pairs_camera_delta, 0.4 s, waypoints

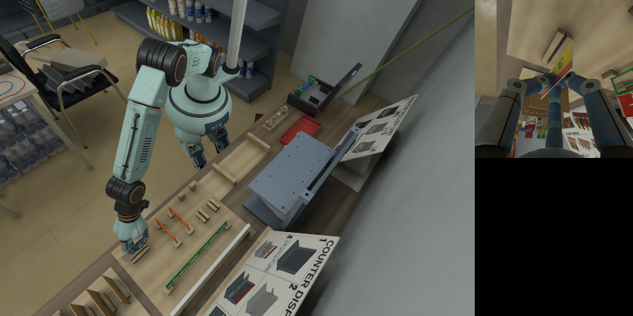R -338 292 773, -16 83 54, 75 45 -48, 0, tips 0 -7 146, 6 4 145, -4 4 145. Base. Camera 898, 5 -57 -82

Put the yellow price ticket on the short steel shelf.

position x=+3 y=-17 z=-21 rotation rx=+0.1 ry=+0.1 rz=+0.0 grip=+33 thumb thumb_x=+0 thumb_y=+25 thumb_z=-17 index index_x=-29 index_y=-17 index_z=-26 middle middle_x=+30 middle_y=-19 middle_z=-28
